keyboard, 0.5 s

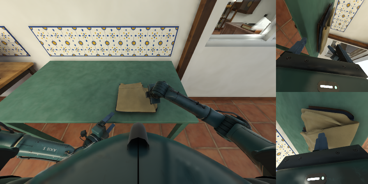R 80 486 396, -10 86 50, 13 51 -85, 0. L -153 526 247, 46 23 86, 12 -97 20, 99. Base. Head 0 48. Camera 1382, 0 74 67, 100 0 0

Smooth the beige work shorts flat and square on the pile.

R> a23 s13
